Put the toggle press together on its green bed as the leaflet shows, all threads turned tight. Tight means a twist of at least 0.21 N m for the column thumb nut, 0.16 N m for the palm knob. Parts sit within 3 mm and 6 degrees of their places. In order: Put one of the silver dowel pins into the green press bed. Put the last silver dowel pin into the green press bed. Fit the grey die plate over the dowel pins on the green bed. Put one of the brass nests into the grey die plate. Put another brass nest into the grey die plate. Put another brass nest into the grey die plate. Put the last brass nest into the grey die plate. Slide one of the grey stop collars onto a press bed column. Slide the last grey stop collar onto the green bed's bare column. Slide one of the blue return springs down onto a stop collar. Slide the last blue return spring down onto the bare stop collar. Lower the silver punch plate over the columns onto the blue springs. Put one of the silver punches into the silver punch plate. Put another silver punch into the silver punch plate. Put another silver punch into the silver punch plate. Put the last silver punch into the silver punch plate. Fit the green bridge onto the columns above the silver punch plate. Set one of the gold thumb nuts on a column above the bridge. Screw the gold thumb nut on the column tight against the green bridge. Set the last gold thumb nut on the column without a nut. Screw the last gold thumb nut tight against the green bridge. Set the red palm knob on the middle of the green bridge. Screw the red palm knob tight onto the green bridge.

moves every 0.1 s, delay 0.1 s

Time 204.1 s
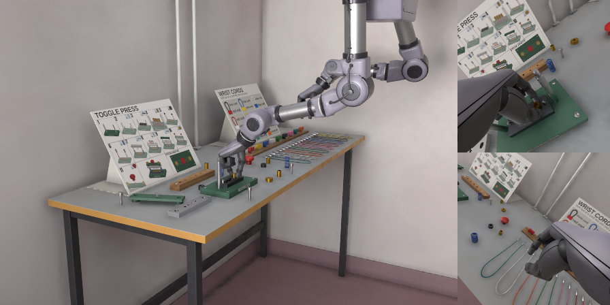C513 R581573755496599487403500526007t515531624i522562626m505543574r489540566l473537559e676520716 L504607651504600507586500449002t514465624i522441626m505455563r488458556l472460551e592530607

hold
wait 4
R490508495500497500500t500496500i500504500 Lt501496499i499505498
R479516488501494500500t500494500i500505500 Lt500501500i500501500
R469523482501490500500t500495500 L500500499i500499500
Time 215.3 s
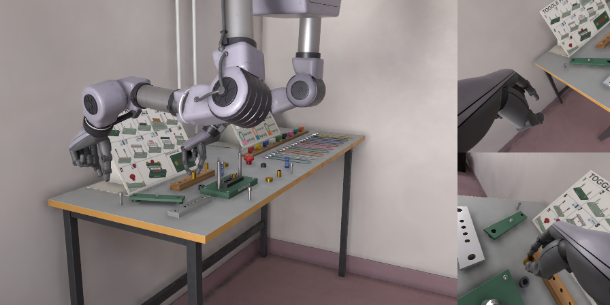C513 R470600638500600491400499495003t515533624i521558626m505545562r488543556l472540551e554530598 L422573532510599510571500429015t515475624i522433626m505456574r489460566l473462559e504520470

hold
R512498501500505500500
R524497502500510500500
R534497502500513500500
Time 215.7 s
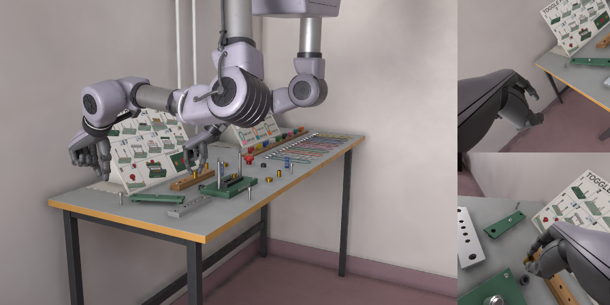C513 R471600638499600491400499498003t515533624i521558626m505545562r488543556l472540551e556530597 L422573532510599510571500429015t515475624i522433626m505456574r489460566l473462559e504520470

R535497503500515500500
R536498503500516500500
R536500503500516500500
R531503503500514500500
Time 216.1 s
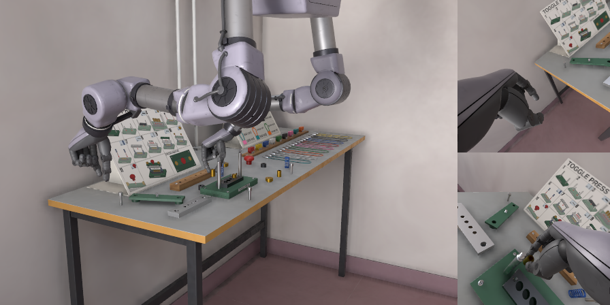C513 R486598639498600492402499520003t515533624i521558626m505545562r488543556l472540551e571528591 L422573532510599510571500429015t515475624i522433626m505456574r489460566l473462559e504520469

R523506502501510500500
R513509501501506500500
R505510500
R500507500
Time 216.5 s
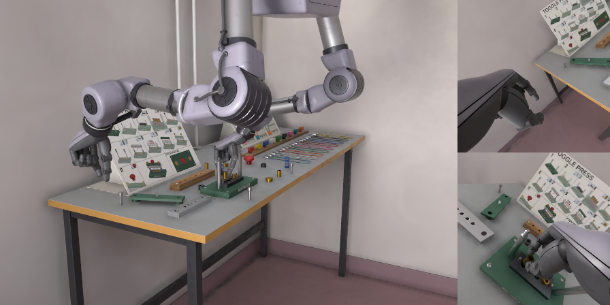C513 R496601640496600493406499535003t515533624i521558626m505545562r488543556l472540551e579525588 L422573532510599510571500429015t515475624i522433626m505456574r489460566l473462559e504520470

R500504500
hold
R500500500
hold
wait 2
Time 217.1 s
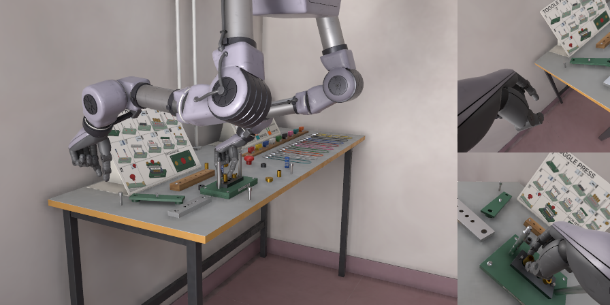C513 R496603640496600493406499535003t515533624i521558626m505545562r488543556l472540551e579525588 L422573532510599510571500429015t515475624i522433626m505456574r489460566l473462559e504520470

R500501500
R500502500
R500502501
R499502501
R499503501
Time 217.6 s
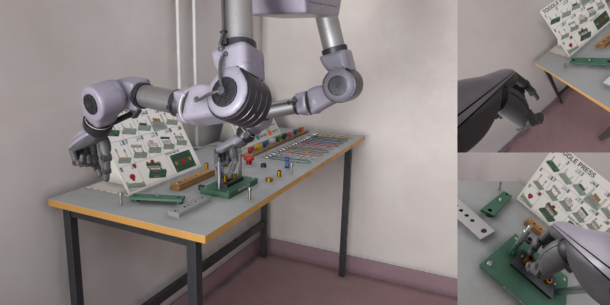C513 R496603640496600493406499535003t515533624i521558626m505545562r488543556l472540551e579525589 L422573532510599510571500429015t515475624i522433626m505456574r489460566l473462559e504520470

R500503500
R500503500
hold
hold
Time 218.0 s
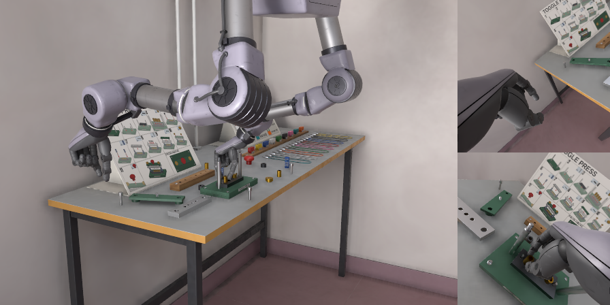C513 R496605640496600493406499535003t515533624i521558626m505545562r488543556l472540551e578526589 L422573532510599510571500429015t515475624i522433626m505456574r489460566l473462559e504520470

hold
R500501500
R500503499
R500504499
R500503500
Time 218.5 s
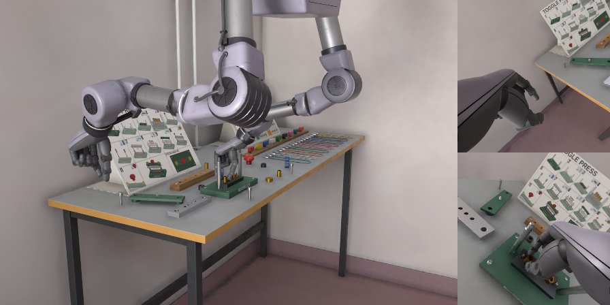C513 R496605640496600493406499535003t515533624i521558626m505545562r488543556l472540551e578526589 L422573532510599510571500429015t515475624i522433626m505456574r489460566l473462559e504520470

R500502500
hold
R500500500
hold
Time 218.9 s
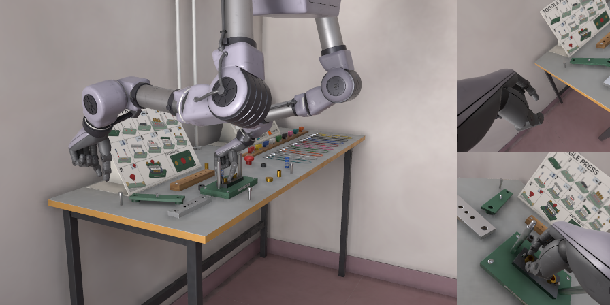C513 R496606640496600493406499535003t515533624i521558626m505545562r488543556l472540551e578526589 L422573532510599510571500429015t515475624i522433626m505456574r489460566l473462559e504520470

hold
hold
Rt501504499i500496499
R500499500t500499500i500499500
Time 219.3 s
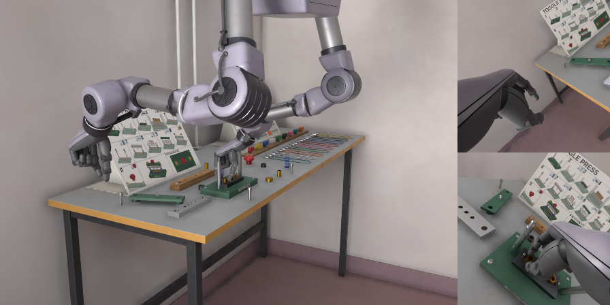C513 R496606640496600493406499535003t515533624i521558626m505545562r488543556l472540551e578526589 L422573532510599510571500429015t515475624i522433626m505456574r489460566l473462559e504520470

Ri500501500
R500498500t500499500
R500496500i500501500
R500494500t500499500i500501500
